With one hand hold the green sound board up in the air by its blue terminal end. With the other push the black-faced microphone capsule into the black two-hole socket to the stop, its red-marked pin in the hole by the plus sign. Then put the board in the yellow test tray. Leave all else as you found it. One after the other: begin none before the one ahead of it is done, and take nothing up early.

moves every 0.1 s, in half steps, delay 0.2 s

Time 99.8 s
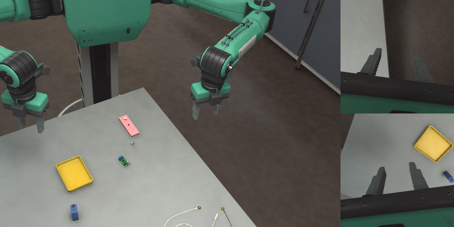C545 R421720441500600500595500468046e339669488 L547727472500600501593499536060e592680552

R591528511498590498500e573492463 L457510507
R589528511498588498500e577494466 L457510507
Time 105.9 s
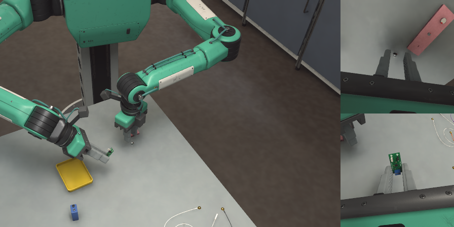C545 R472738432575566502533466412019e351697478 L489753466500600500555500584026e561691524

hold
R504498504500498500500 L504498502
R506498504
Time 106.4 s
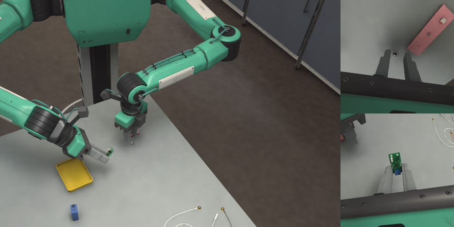C545 R472738432575566503534466412019e351697478 L489753466500600500555500584026e561691524

L502498502500500500474
L504500502
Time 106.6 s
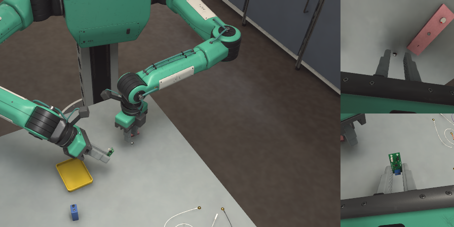C545 R472738432575566503534466412019e351697477 L489753466500600500555500584026e562691524

L506502498500504500500
L506504496
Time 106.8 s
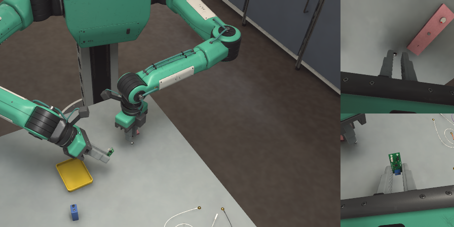C545 R472738432575566503534466412019e351697477 L490753466500600500555500584005e562691524

L508504497500504500500
L506502498
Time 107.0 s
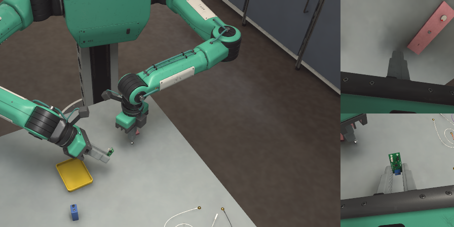C545 R472738432575566503534466412019e351697477 L490753465500600500556500583000e562691524

L504502500
L502504502
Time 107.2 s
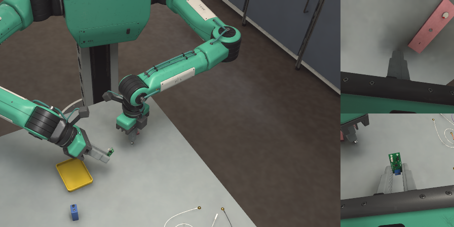C545 R472738432575566503534466412019e351697477 L491754465500600500557500582000e562692524

L502504502
L502504502
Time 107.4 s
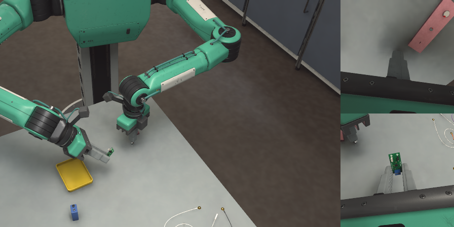C545 R472738432575566503534466412019e351697477 L491754465500600500557500582000e562692524

L500504502
L500504502
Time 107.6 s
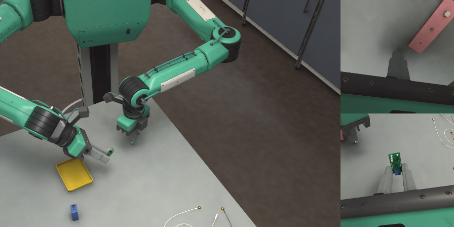C545 R472738432575566503534466412019e351697477 L491755465500600500557500582000e562693524

L502504502
L502504502
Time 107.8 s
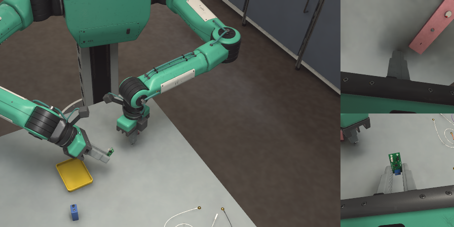C545 R472738432575566503534466412019e351697477 L491756465500600500557500582000e562693524

L502504504
L500504502
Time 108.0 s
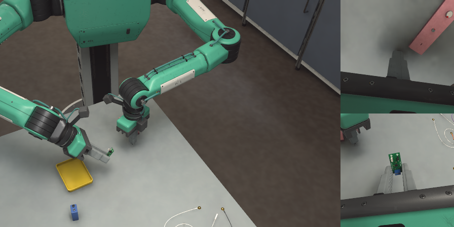C545 R472738432575566503534466412019e351697477 L491756465500600500557500582000e562693524

L502500502
L502500504
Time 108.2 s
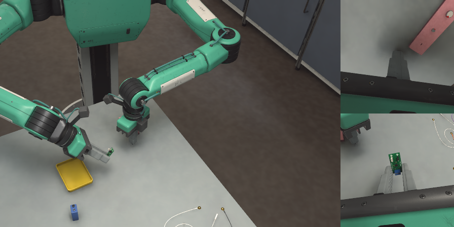C545 R472738432575566503534466412019e351697477 L491756465500600500557500582000e562693524

hold
hold
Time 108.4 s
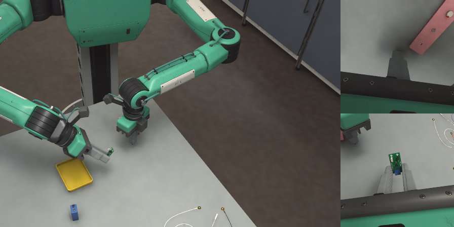C545 R472738432575566503534466412019e351697477 L491756465500600500557500582000e562694524

hold
hold
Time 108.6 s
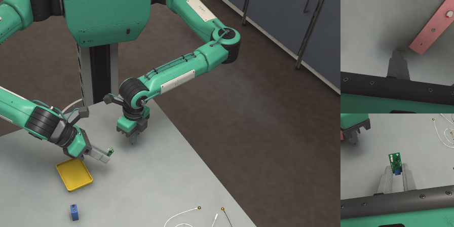C545 R472738432575566503534466412019e351697477 L491756465500600500557500582000e562694524

L498502500
L496502496
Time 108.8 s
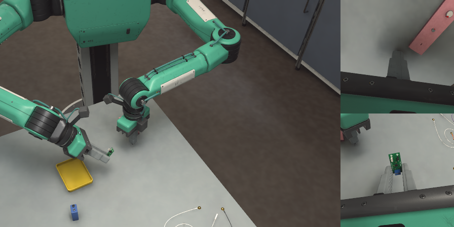C545 R472738432575566503534466412019e351697477 L491756465500600500557500582000e562694524

L494502496
L496502496
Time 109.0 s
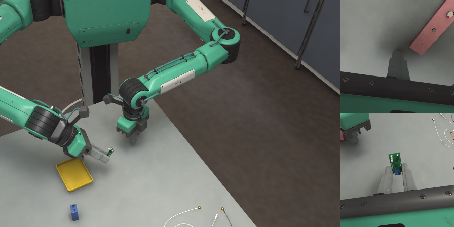C545 R472738432575566503534466412019e351697477 L491756464500600500557500582000e562694524

L498498500
L500496504500502500519
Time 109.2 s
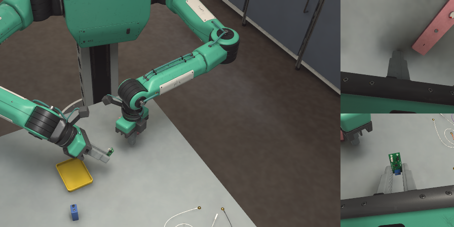C545 R472738432575566503534466412019e351697477 L490756463500600500557500582000e561694524

L495492510
L491492513
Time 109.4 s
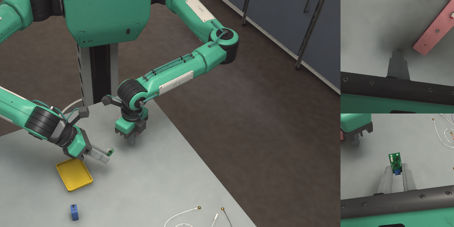C545 R472738432575566503534466412019e351697477 L490756463500600500557500582000e560694523

L493494512
hold
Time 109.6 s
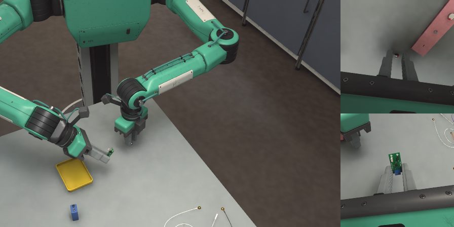C545 R472738432575566503534466412019e351697477 L489756464500600500558500582019e560693523

hold
hold
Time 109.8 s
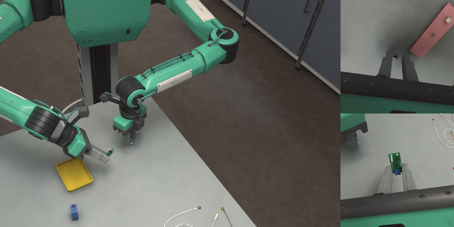C545 R472738432575566503534466412019e351697477 L489755465500600500558500582019e560693523

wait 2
L500502502
L500508500
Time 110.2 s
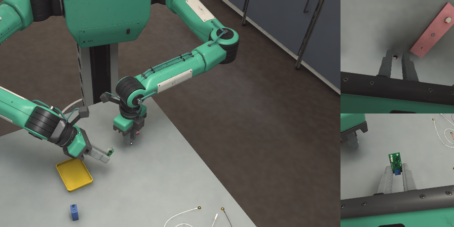C545 R472738432575566503534466412019e351697477 L489755465500600500558500582019e560693523

L502512500
L502512500
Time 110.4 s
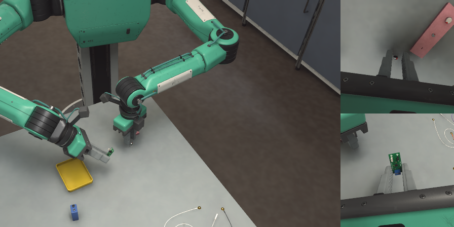C545 R472738432575566503534466412019e351697477 L488756465500600500558500582019e560693523

L502508500
L500504502
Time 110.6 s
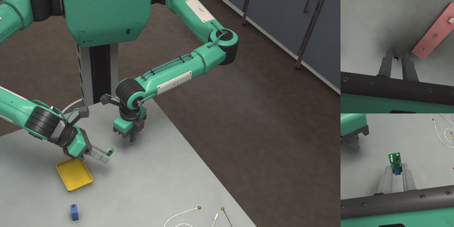C545 R472738432575566503534466412019e351697477 L489757464500600500558500582019e560694523

hold
hold
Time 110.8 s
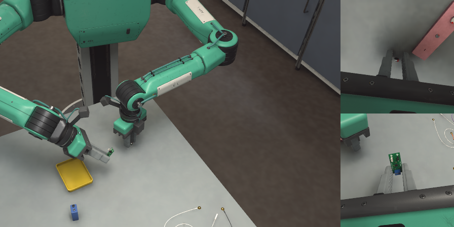C545 R472738432575566503534466412019e351697477 L489758464500600500558500582019e560695523

L502498502498500500497
hold
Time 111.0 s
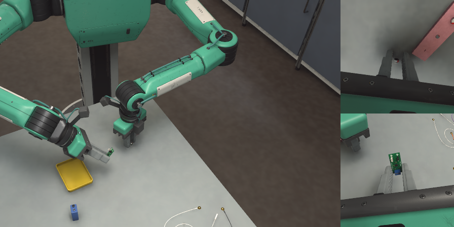C545 R472738432575566503534466412019e351697477 L489759464500600500558500582019e560695523

hold
L502498502500500500497
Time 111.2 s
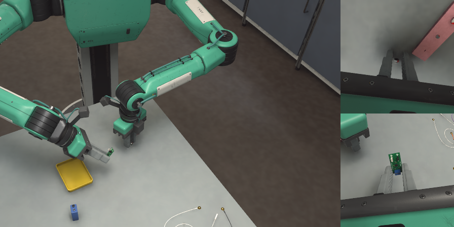C545 R472738432575566503534466412019e351697477 L489759464500600500558500582016e560695523

hold
L500498502500500500497
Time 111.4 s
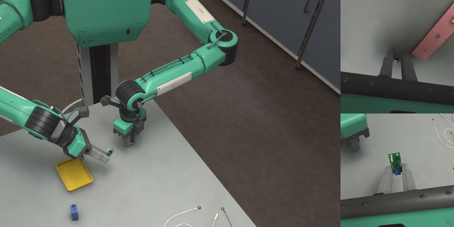C545 R472738432575566503534466412019e351697477 L489759464500600500558500582013e560695523

hold
L502498504500500500497
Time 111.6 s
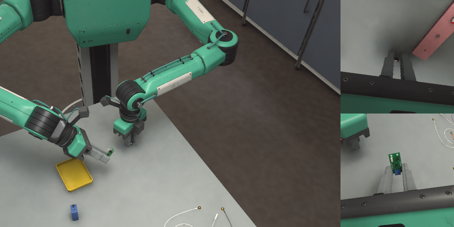C545 R472738432575566503534466412019e351697477 L489759464500600500558500582010e560695523

L502498504
hold
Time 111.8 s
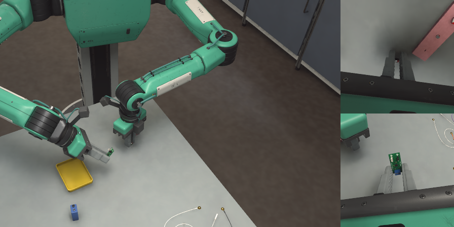C545 R472738432575566503534466412019e351697477 L489759464500600500558500582008e560695523

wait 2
L502490502
L500478502498500502500
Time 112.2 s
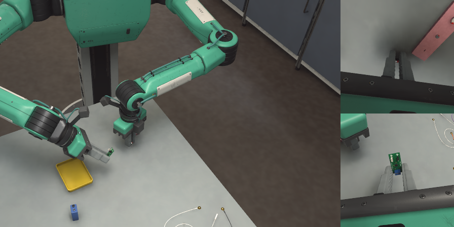C545 R472738432575566503534466412019e351697477 L489759464500600500558500582008e560695523

L494460496495492508500
R502498502498498500500 L487442487493482516500
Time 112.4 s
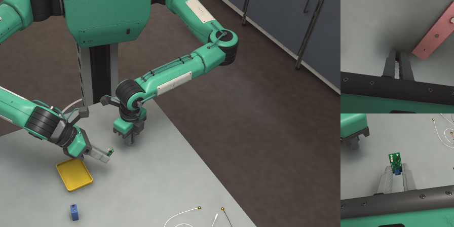C545 R472738432575566503534466412019e351697477 L489757464500600500558500582008e560695523

R502496500492492497500 L474422470486464529500e517484509
R504496500486486495500 L461406455481446545500e523490512
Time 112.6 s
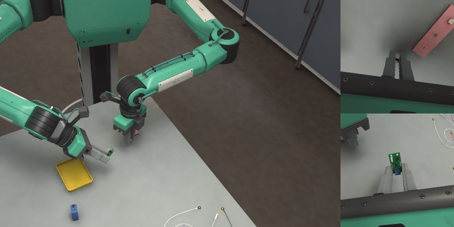C545 R472738432575566503534466412019e351697477 L488753463496600498554504584008e561694524

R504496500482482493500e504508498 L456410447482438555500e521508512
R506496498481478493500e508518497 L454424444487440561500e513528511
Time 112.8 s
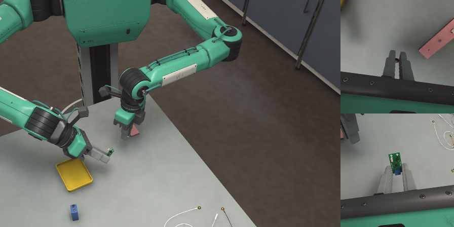C545 R472738432575566503537462415019e351698477 L484743459485598490539516591008e562692524

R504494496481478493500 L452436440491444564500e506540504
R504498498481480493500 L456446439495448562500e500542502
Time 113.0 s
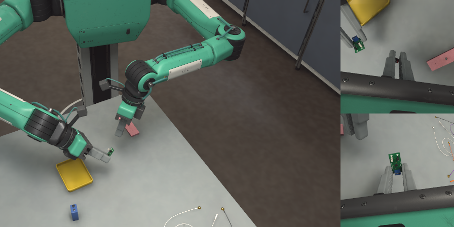C545 R473738431577564504542455421019e351698477 L479734453468592478512527596008e565692526

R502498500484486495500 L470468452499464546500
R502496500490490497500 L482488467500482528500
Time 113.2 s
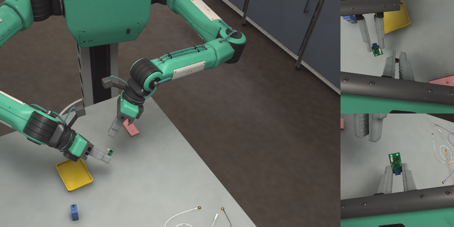C545 R473737431578562506547448428019e352701477 L474728446453582468486529595008e566695527

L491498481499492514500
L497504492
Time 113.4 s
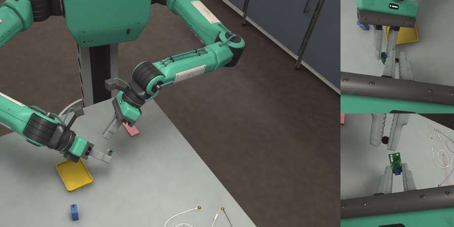C545 R473737430579561507549444433019e352702477 L471725441446575462471525592008e565699527

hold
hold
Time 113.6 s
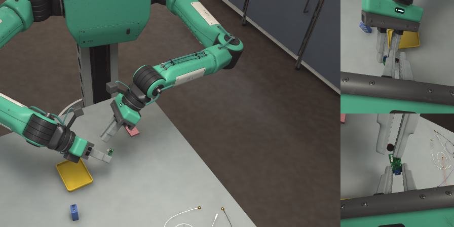C545 R473737430579561508550443435019e352703477 L470725439444573461468524592008e564701526

R502498502
hold
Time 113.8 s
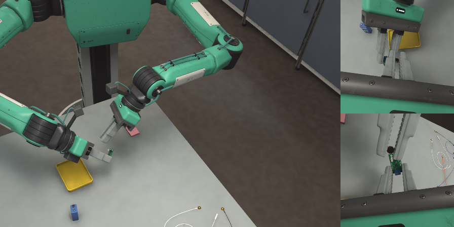C545 R473737430579561508550443434019e352703477 L470726439444573461468524592008e564701526

L502498502500500500497
L502502498504502500500
L500506494510506499500
L501510490518510497500
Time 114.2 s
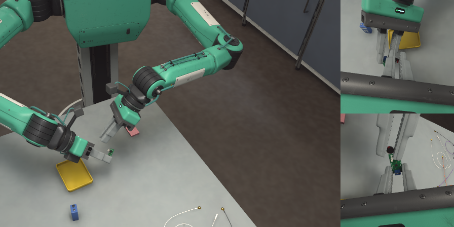C545 R474737430579561507550443434019e352703477 L470726438444573461468524592008e564702526

L503512486522512496500
L503514486522514496500
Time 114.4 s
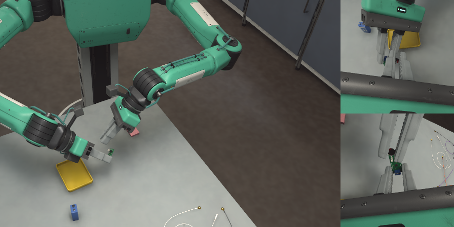C545 R474737430579561507550443434019e352703477 L470727438443574465470521593008e562702525

L503514488522512498500
L504508494514508499500
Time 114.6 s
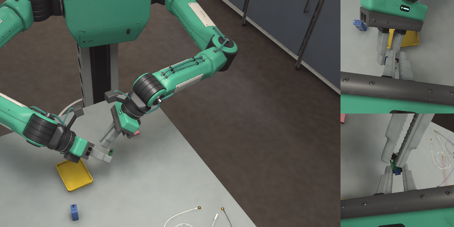C545 R474737430579561507550443434019e352703477 L470728436443578474475513596008e558701522

hold
L504498502
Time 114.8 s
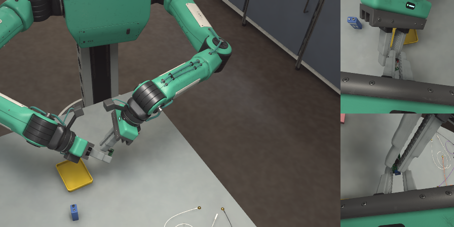C545 R474737430579561507550443434019e353703477 L470730434443580484479505598008e552701520

L502498502
hold
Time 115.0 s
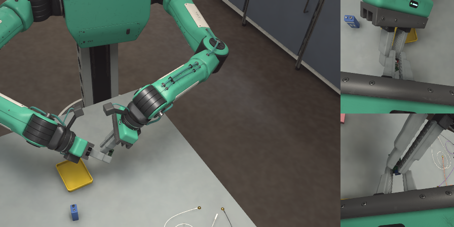C545 R474737430579561507550443434019e353703477 L471730434442581486481503598008e551701519

hold
hold
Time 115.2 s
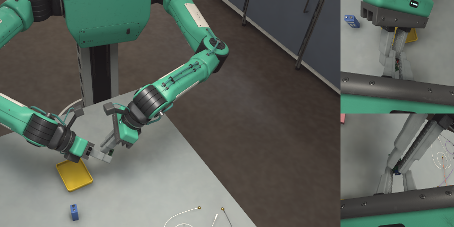C545 R474737430579561507550443434019e353703477 L471730434442581486481503598008e551701519

hold
L504500504
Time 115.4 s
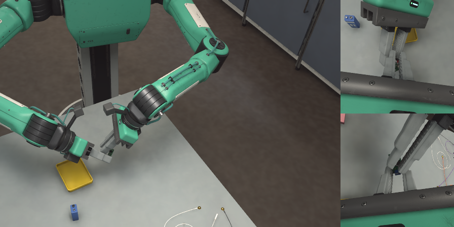C545 R474737430579561507550443434019e352703477 L471730434443581486481503598008e551701519

L506502502
L508502503500498500500
hold
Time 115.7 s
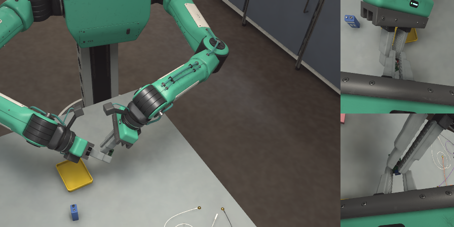C545 R474737430579561507550443434019e352703477 L471731434443581486481503598008e551701519

L504500502500500498504
L504500502
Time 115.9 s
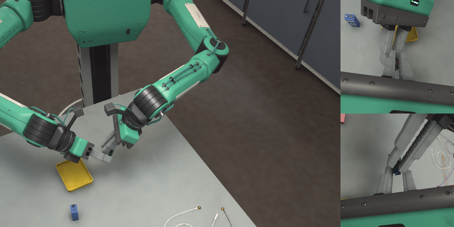C545 R474738430579561508550443434019e353703477 L472731434443581486480503598008e552701520

L504502502
hold
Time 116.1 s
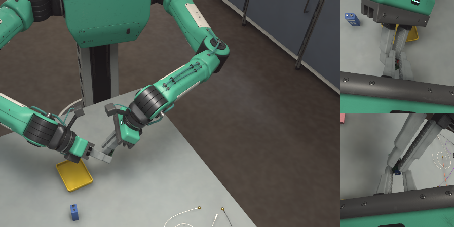C545 R474738430579561507550443434019e353703477 L472731434443581486480503598008e552701520

L506500504
L506500504
